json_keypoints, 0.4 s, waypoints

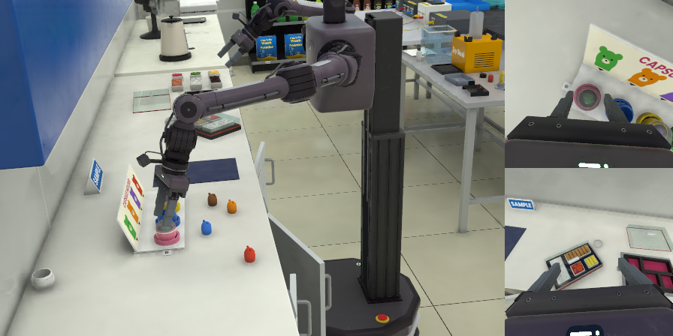R 404 -369 1109, 75 8 -66, 21 -97 11, 110. L 609 577 935, 31 13 -94, 37 -93 0, 58. Base. Camera 450 2042 1664, -5 -92 -39, -100 8 -6
{"right": {"points": [313.9, -379.2, 1188.1, 390.2, -306.1, 1101.7, 417.1, -432.5, 1116.3]}, "left": {"points": [571.4, 561.8, 1048.1, 623.1, 540.9, 935.0, 594.0, 613.1, 935.1]}, "base": [0.0, 0.0, 0.000]}

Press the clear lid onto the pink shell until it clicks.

{"right": {"points": [314.2, -379.6, 1187.8, 390.5, -306.5, 1101.5, 417.3, -432.9, 1116.1]}, "left": {"points": [572.4, 562.3, 1049.9, 618.8, 555.0, 936.8, 600.6, 600.2, 936.9]}, "base": [0.0, 0.1, 0.000]}
